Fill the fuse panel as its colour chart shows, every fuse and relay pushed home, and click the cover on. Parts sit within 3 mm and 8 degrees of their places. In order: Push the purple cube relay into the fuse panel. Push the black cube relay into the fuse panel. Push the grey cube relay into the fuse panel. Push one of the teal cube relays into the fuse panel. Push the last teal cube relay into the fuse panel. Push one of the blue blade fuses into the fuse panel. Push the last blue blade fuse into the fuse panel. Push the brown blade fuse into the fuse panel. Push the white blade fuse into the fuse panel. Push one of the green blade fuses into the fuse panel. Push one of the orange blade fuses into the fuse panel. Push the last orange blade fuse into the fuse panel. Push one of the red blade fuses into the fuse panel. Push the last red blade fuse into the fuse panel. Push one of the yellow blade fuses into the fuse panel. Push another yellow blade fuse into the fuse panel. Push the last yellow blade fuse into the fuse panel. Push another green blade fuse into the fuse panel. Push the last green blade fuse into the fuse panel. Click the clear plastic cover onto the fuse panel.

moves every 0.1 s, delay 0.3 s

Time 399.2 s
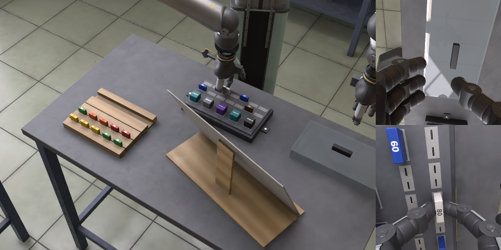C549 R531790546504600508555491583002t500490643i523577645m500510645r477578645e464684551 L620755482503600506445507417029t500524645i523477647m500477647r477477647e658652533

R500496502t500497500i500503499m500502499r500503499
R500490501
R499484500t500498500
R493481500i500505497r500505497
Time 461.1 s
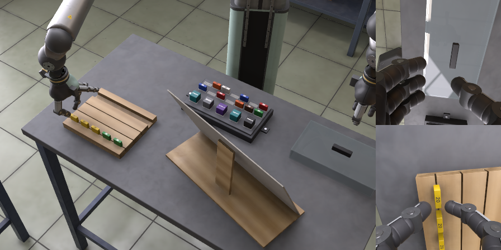C549 R406785516503600508555492583015t500483645i523600631m500515646r477602629e441678568 L620754482504600506445507417029t500524645i523477647m500477647r477477647e658652533

hold
hold
R502505501
R502512501
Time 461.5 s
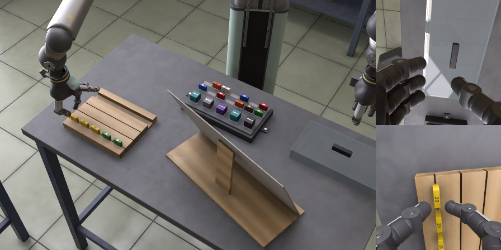C549 R406784517503600508555492583015t500483645i523600631m500515646r477602629e441677569 L620754482504600506445507417029t500524645i523477647m500477647r477477647e658652533

R502514502
R502512502t500502500i500503498m500499501
R502508501500500500500t500505500m500496501
R502504502m500496500
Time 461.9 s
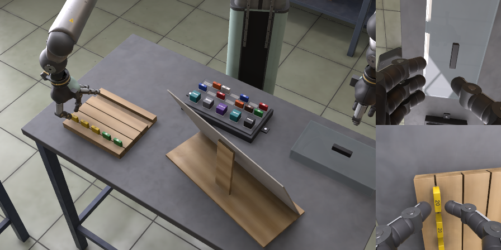C549 R406788517503600508555492583015t500483645i523600631m500515646r477602629e442680568 L620754482504600506445507417029t500524645i523477647m500477647r477477647e658652533

Rt500503499i500501499m500496498
R501499502t500511495i500497503m500483492r500498502
Rt500502499i500501500m500498499r500500499
Rt500508497i500497502m500488496r500499501
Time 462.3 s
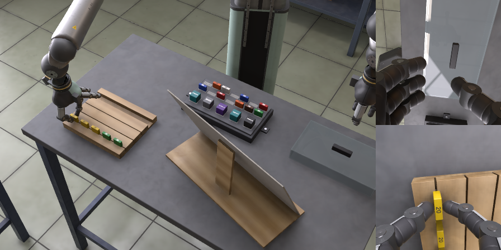C549 R407792517503600508555491583008t500486645i523602629m500512647r477602629e444683566 L620754482504600506445507417029t500524645i523477647m500477647r477477647e658652533

Rt500516493i500496503m500477489r500496503
R502497503t500522488i500494505m500467480r500494505
R502492503t500521489i500495504m500470482r500493506
R501487502t500519491i500496503m500472484r500494505
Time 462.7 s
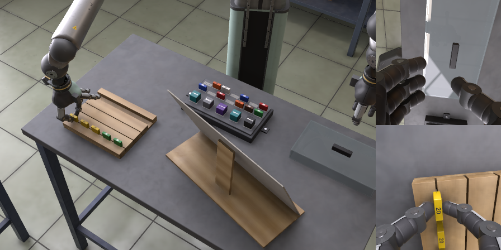C549 R406792517503600508555492583004t500488644i523600632m500510646r477600632e445684566 L620754482504600506445507417029t500524645i523477647m500477647r477477647e658652533

R502481502t500517492i500497502m500474486r500494504
R503477502t500516493i500497502m500475487r500496503
R509475503t500515493m500477488r500497502
R518476503m500478488r500496502
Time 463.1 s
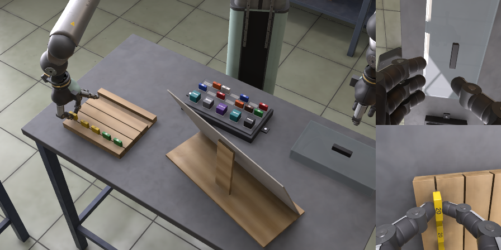C549 R406789517503600508555492583002t500489644i523592638m500509645r477594637e443681567 L620754482504600506445507417029t500524645i523477647m500477647r477477647e658652533

R530482505t500514494i500501499m500479489r500498501
R540488506t500513494m500480490r500498501
R548493506r500496502
R553497506m500481490
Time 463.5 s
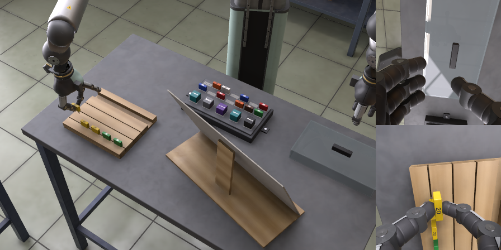C549 R410780517503600508555492583003t500489644i523587641m500509646r477589640e437673572 L620754482504600506445507417029t500524645i523477647m500477647r477477647e658652533

R557499506t500512495m500481491r500496502
R556499506r500496502
R557499506r500496502
R557499506
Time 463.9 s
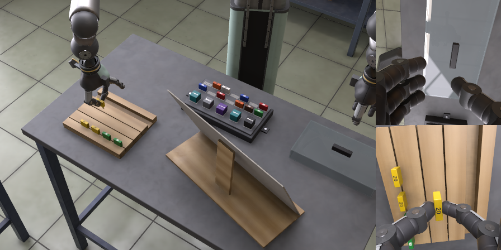C549 R430777519503600507555492583003t500489644i523584643m500509646r477585642e432669579 L620754482504600506445507417029t500524645i523477647m500477647r477477647e658652533

R557499507m500482492r500497501
R557500507t500511495m500483492
R555500507r500498501
R556499506m500484492e516503478
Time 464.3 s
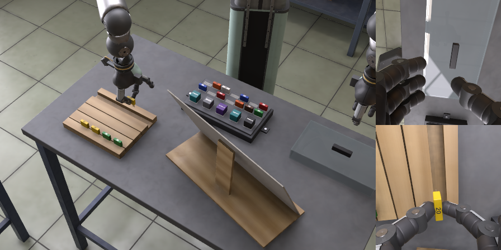C549 R457777522502600507555493583003t500488644i523584643m500509646r477580644e433670579 L620754482504600506445507417029t500524645i523477647m500477647r477477647e658652533

R556499506e519503476
R557499506t500510496e522505474
R556500507e523505475
R555500507e527506473
